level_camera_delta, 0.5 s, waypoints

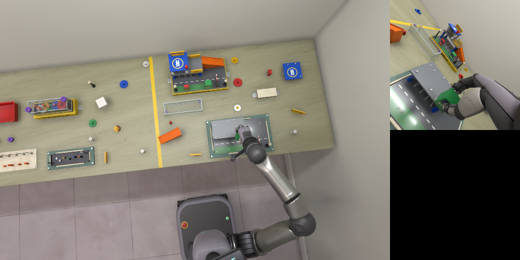R 198 1161 162, 0 100 0, -19 0 98, 23, tips 14 21 105, 20 57 105, 6 57 105, -8 36 46. Base. Camera 1319, 0 99 16, 100 0 0

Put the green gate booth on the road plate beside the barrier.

R546547478500500500486t501512497i499495499m500494498r500500500 B500500500
